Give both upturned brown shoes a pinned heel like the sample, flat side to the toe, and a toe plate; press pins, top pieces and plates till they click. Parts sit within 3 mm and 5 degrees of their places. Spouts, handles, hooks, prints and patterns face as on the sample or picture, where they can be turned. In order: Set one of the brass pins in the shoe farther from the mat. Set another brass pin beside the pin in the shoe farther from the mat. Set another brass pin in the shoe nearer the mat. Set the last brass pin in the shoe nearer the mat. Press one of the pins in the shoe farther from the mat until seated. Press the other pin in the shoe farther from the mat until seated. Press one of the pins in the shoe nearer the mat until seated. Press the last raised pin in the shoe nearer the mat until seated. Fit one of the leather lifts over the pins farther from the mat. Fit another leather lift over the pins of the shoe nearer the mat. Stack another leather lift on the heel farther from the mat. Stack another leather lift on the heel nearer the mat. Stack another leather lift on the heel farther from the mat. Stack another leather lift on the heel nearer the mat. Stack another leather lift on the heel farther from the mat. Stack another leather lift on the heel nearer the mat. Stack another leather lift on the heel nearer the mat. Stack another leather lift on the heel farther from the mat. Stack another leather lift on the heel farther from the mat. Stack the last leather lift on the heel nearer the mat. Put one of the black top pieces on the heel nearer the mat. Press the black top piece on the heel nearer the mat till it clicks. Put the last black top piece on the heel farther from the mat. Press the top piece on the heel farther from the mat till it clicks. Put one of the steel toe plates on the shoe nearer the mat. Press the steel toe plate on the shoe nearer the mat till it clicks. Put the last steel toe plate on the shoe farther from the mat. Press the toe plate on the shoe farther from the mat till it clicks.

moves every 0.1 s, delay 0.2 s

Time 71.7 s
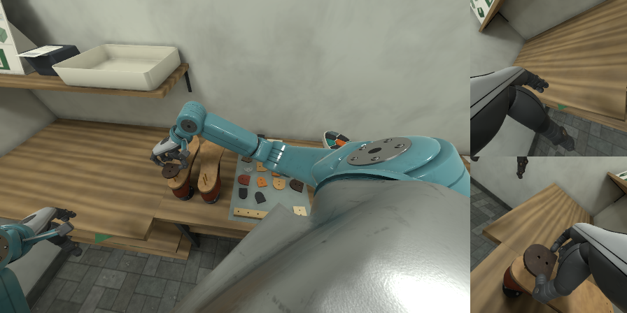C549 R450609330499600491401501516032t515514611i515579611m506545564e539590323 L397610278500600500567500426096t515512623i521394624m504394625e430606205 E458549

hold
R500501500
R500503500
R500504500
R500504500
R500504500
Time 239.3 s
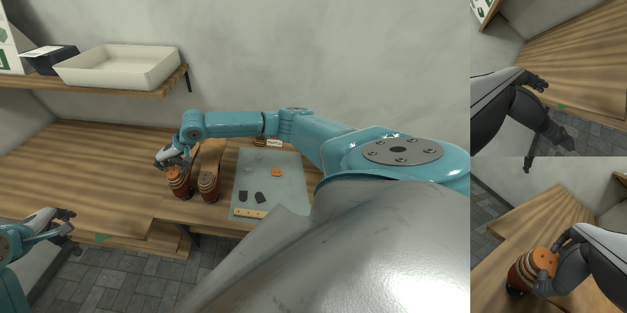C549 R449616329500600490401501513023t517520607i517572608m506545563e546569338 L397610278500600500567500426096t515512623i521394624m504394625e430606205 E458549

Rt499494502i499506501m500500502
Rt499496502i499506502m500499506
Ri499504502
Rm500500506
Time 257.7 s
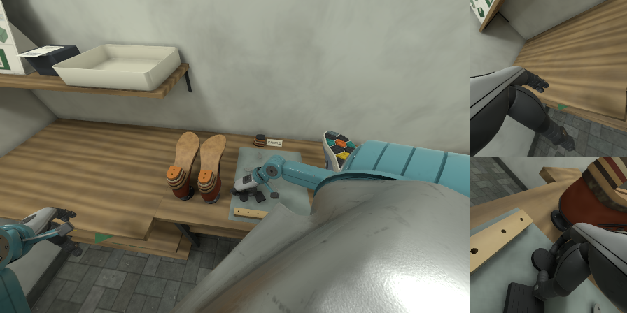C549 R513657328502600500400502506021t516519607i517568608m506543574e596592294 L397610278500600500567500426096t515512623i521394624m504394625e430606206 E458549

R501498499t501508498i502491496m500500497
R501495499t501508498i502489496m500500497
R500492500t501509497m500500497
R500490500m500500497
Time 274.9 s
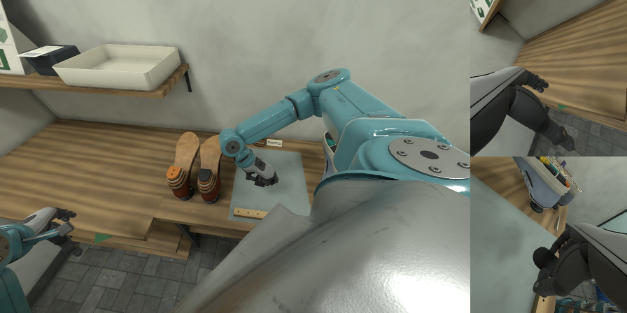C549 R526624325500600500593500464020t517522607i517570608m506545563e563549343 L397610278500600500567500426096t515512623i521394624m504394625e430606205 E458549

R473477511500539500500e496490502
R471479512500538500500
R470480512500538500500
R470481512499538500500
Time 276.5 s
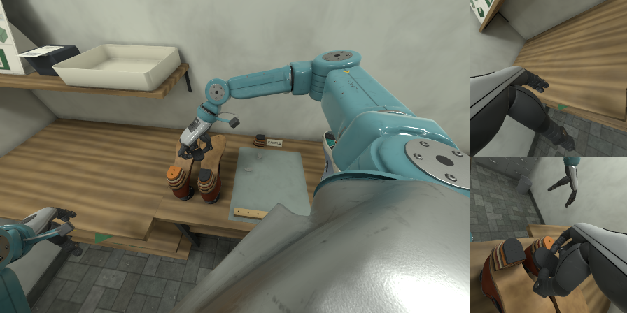C549 R470602337499600499410499457020t517522607i517570608m506545563e561539344 L397610278500600500567500426096t515512623i521394624m504394625e430606205 E458549

R471507492501528500500e476502502
R468508492501525501500e471513501
R469509493500520501500e470513500
R473509495500512501500e473508499
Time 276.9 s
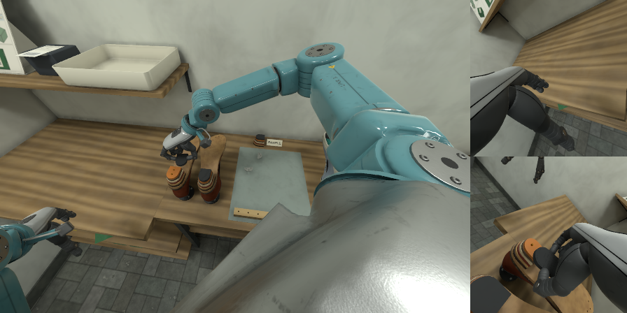C549 R457604334499600500400499501020t517522607i517570608m506545563e552536345 L397610278500600500567500426096t515512623i521394624m504394625e430606205 E458549

R481507496501505501500
R491504498
hold
R500500500500500500500
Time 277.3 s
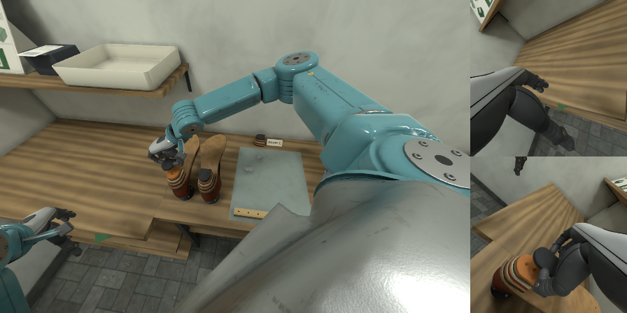C549 R447607332498600501401498516020t517522607i517570608m506545563e540540344 L397610278500600500567500426096t515512623i521394624m504394625e431606205 E458549

hold
hold
R505504497
R509508494500499500500
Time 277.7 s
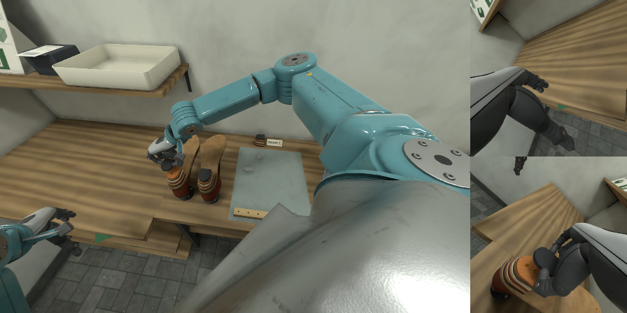C549 R446608332498600501401498516020t517522607i517570608m506545563e540540344 L397610278500600500567500426096t515512623i521394624m504394625e430606205 E458549

R508510494
R505510496
hold
R501502499
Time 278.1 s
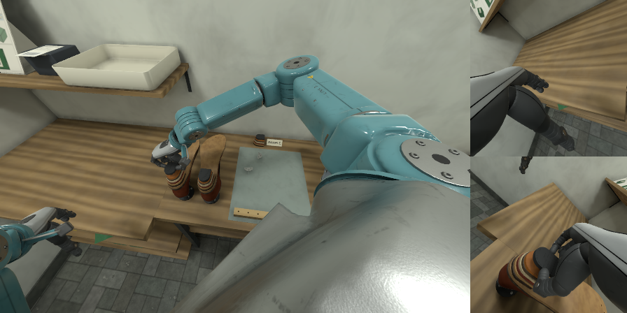C549 R449611330498600501401498515020t517522607i517570608m506545563e541542345 L397610278500600500567500426096t515512623i521394624m504394625e430606205 E458549

hold
hold
hold
R500502500499499500500
R500503500
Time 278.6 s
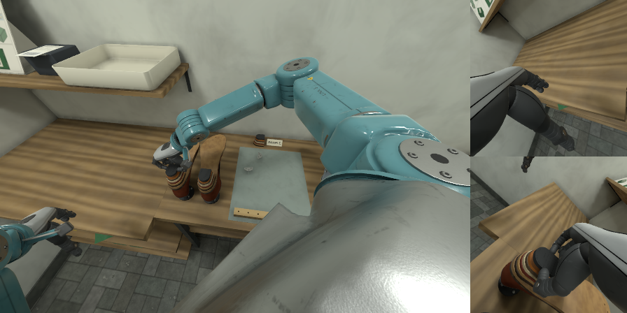C549 R450612329498600501401498515020t517522607i517570608m506545563e542543345 L397610278500600500567500426096t515512623i521394624m504394625e430606205 E458549

R500503500
R499503500
hold
hold
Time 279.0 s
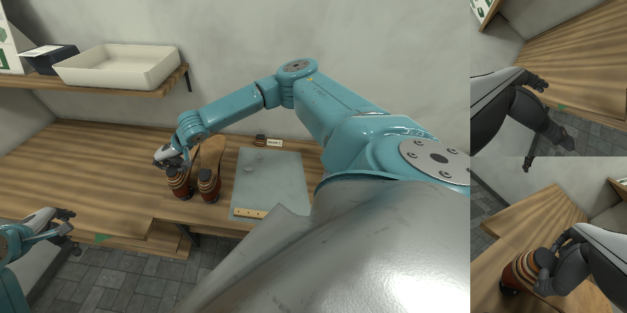C549 R450613329498600500401498514020t517522607i517570608m506545563e542543345 L397610278500600500567500426096t515512623i521394624m504394625e430606205 E458549

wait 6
Rt501506499i501493498
Rt500501500i500498500
Rt500499500i500501500
Rt500498500i500502500
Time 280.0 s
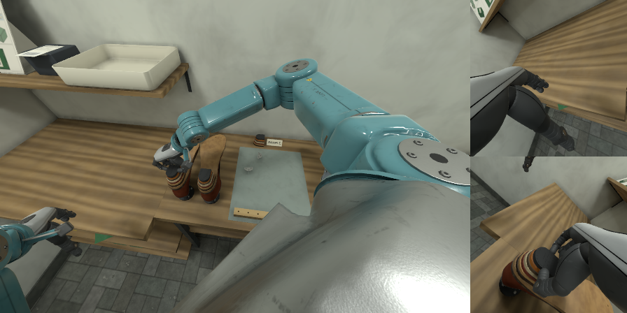C549 R449613329498600500401498514020t517522607i517570608m506545563e542544345 L397610278500600500567500426096t515512623i521394624m504394625e430606205 E458549

Rt500498500i500502500
Rt500497500i500503500
Rt497494501i499506500m500499503
Rt499495500m500500506
Rt500498500m500500506
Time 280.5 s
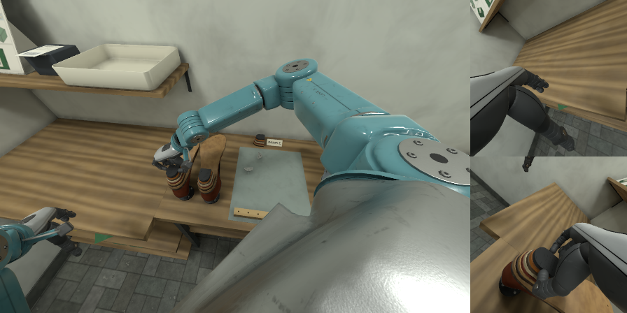C549 R449613329498600500401498514024t517520607i517573608m506545563e542544344 L397610278500600500567500426096t515512623i521394624m504394625e430606205 E458549

Rm500500506
Rm500499505
R500497500m500499504
R500495500m500500503
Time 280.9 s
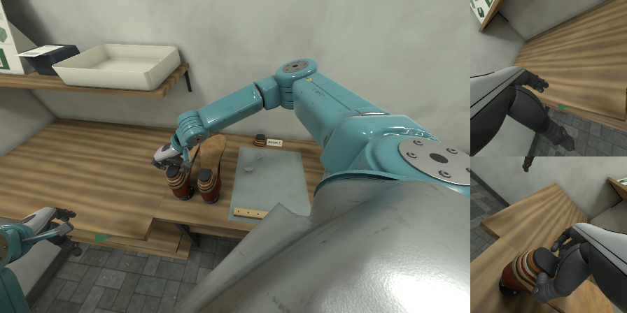C549 R449613329498600500401498514030t516516607i516578608m506544569e542544344 L397610278500600500567500426096t515512623i521394624m504394625e430606205 E458549

R500493500
R500494500
R500496500
hold
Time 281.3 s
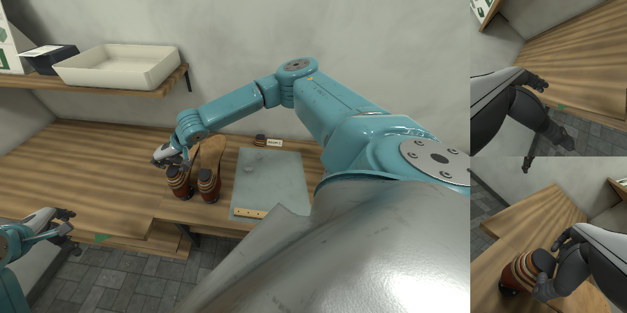C549 R449611329498600500401498514030t516516607i516578608m506544574e542543345 L397610278500600500567500426096t515512623i521394624m504394625e430606205 E458549

hold
R500499499500500499500i500499500
R500497498500500498500t500506499i500494500
R500496497t501511499i501489500
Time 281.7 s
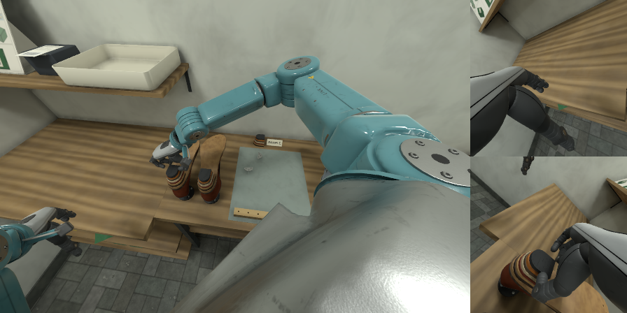C549 R449610329498600500401498514030t516516607i516578608m506544574e542542345 L397610278500600500567500426096t515512623i521394624m504394625e430606205 E458549

R500497498t501512499i501488500
R500499499t500502499i500498499
R500501500t500508497i501493496m500500498
R500503500t500497500i500498500m499500500
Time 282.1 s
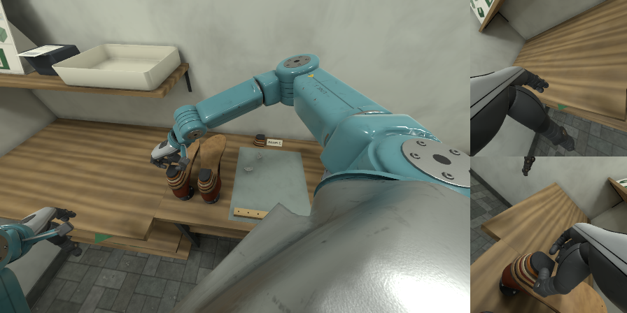C549 R450609328500600500401500514016t517525606i517568608m506544574e541541345 L397610278500600500567500426096t515512623i521394624m504394625e430606205 E458549

R500503500t500500501m500500501
R500503500t501500502m500500501
R500504500t501503501
R500504500t501506498i502492497m500500499
